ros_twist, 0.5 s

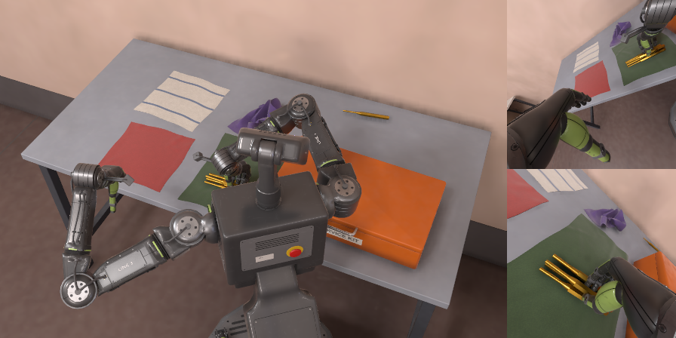R 393 32 32, -7 5 -100, 82 -57 -9, 11, tips 16 33 124, 22 58 126, 4 58 125, -13 57 121, -28 53 109. L 271 402 231, 0 0 -100, -94 35 0, 96, tips 15 12 123, 21 -106 124, 4 -106 125, -13 -107 122, -28 -104 102. Base. Camera -917 248 1562, 66 -15 -74, -24 -97 -2

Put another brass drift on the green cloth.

right_twist: {linear: {x: 0.000, y: 0.000, z: 0.000}, angular: {x: 0.00, y: 0.00, z: 0.00}}
right_gripper: {position: 0.029}
right_thumb: {thumb_x: -0.001, thumb_y: -0.046, thumb_z: 0.008}
right_index: {index_x: 0.002, index_y: 0.037, index_z: 0.005}
right_middle: {middle_x: -0.001, middle_y: 0.028, middle_z: 0.003}
right_ring: {ring_x: 0.000, ring_y: 0.022, ring_z: 0.001}
right_little: {little_x: 0.000, little_y: 0.025, little_z: 0.000}
left_twist: {linear: {x: -0.001, y: 0.000, z: 0.000}, angular: {x: 0.00, y: 0.00, z: 0.00}}
left_gripper: {position: 0.096}
left_thumb: {thumb_x: 0.000, thumb_y: 0.000, thumb_z: 0.000}
left_index: {index_x: 0.000, index_y: 0.000, index_z: 0.000}
left_middle: {middle_x: 0.000, middle_y: 0.000, middle_z: 0.000}
left_ring: {ring_x: 0.000, ring_y: 0.000, ring_z: 0.000}
left_little: {little_x: 0.000, little_y: 0.000, little_z: 0.000}
cmd_vel: {linear: {x: 0.000, y: 0.000}, angular: {z: 0.000}}
